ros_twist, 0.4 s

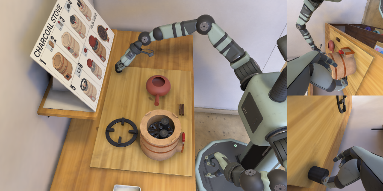R 657 -428 73, 47 -33 -82, 59 81 1, 31, tips 12 9 104, 12 69 105, 5 37 62, -8 34 55. L 410 230 191, 60 -14 -78, 23 97 0, 25, tips 12 -14 104, 13 -65 105, 5 -37 62, -9 -34 56. Base. Camera 694 575 1128, -9 -60 -80, -99 15 0

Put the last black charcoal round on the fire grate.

right_twist: {linear: {x: 0.007, y: -0.023, z: -0.010}, angular: {x: -0.05, y: -0.03, z: 0.04}}
right_gripper: {position: 0.031}
right_thumb: {thumb_x: 0.000, thumb_y: 0.000, thumb_z: 0.000}
right_index: {index_x: 0.000, index_y: 0.000, index_z: 0.000}
right_middle: {middle_x: 0.000, middle_y: 0.000, middle_z: 0.000}
right_ring: {ring_x: 0.000, ring_y: 0.000, ring_z: 0.000}
left_twist: {linear: {x: 0.000, y: 0.000, z: 0.000}, angular: {x: 0.00, y: 0.00, z: 0.00}}
left_gripper: {position: 0.024}
left_thumb: {thumb_x: 0.000, thumb_y: 0.000, thumb_z: 0.000}
left_index: {index_x: 0.000, index_y: 0.000, index_z: 0.000}
left_middle: {middle_x: 0.000, middle_y: 0.000, middle_z: 0.000}
left_ring: {ring_x: 0.000, ring_y: 0.000, ring_z: 0.000}
cmd_vel: {linear: {x: 0.000, y: 0.000}, angular: {z: 0.000}}
